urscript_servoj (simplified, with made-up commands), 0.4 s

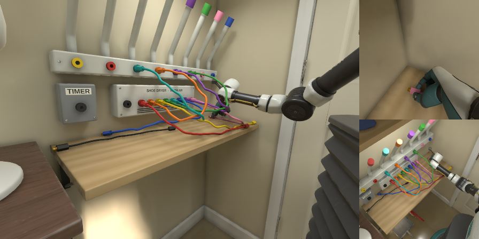R joints 34 37 66 1 -68 103, 563 -633 801, 55 0 -83, -18 -98 -12, 2, tips 15 36 124, 16 60 125, 7 46 63, -10 44 55, -22 42 50. Torso joints 255. Base. Camera 299 355 979, 43 -88 -20, -89 -45 3
servoj([0.5943, 0.6525, 1.1485, 0.0199, -1.1933, 1.8035])
rq_move(249)
set_thumb([0.015, 0.036, 0.124])
set_index([0.016, 0.060, 0.125])
set_middle([0.007, 0.046, 0.063])
set_ring([-0.010, 0.044, 0.055])
set_little([-0.022, 0.042, 0.050])
set_torso([0.255])
set_base([0.000, 0.000, 0.0000])

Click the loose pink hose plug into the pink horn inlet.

servoj([0.5935, 0.6520, 1.1474, 0.0194, -1.1928, 1.8040])
rq_move(216)
set_thumb([0.015, 0.025, 0.124])
set_index([0.016, 0.068, 0.126])
set_middle([0.007, 0.043, 0.068])
set_ring([-0.010, 0.040, 0.060])
set_little([-0.022, 0.041, 0.053])
set_base([0.000, 0.000, -0.0001])
